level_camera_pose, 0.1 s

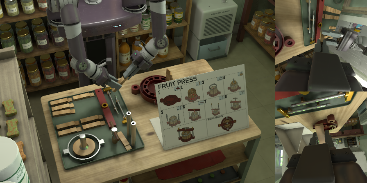R -90 1162 1252, 69 70 19, -31 5 95, 27. L -42 1126 1273, -66 70 -26, -68 -71 -20, 7. Base. Camera 2173, 0 69 72, 100 -1 0
R478791563569570519469505595027 L489781568434570474432429480007 B500500500

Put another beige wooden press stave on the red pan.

R478791563569570519469505595035 L490781568434570474433429480000
